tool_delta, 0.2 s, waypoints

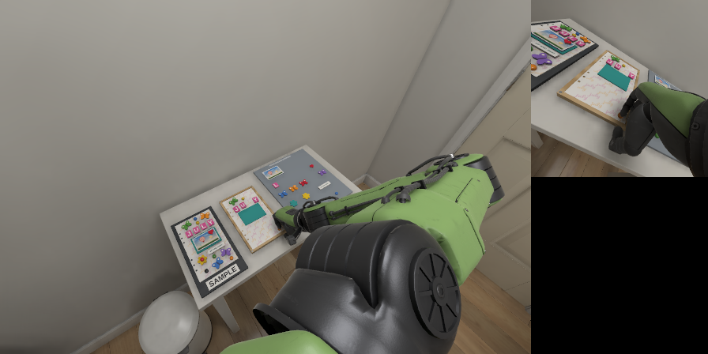R 58 687 365, -5 100 -7, -52 4 85, 12, tips 18 28 107, 18 66 107, 6 43 74, -10 41 66. Base. Head -51 48. Camera 691, 0 75 67, 100 0 0

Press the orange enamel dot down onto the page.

R499500499501500500501t500500500i500500500m500500499r500500499 B500500500 E501500
